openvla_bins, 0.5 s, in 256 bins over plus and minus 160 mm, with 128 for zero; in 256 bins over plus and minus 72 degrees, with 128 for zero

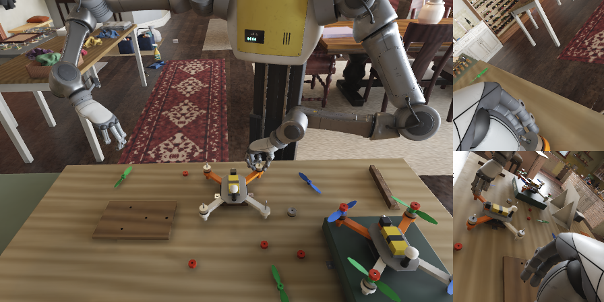R -366 -27 887, 3 81 59, 85 29 -44, 39, tips 14 23 134, 26 78 135, 7 78 135, -11 43 71. L 122 58 1026, 2 81 59, 93 20 -31, 21, tips 15 -31 134, 26 -69 136, 6 -68 135, -11 -47 60. Base. Camera 1532, -3 -80 -59

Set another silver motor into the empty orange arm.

128 128 128 128 128 128 96 128 128 128 128 128 128 128 128 128 128 128 128 128 124 125 128 128 128 102 127 136 128 128 120 128 128 116 128 128 130 132 128 128 128
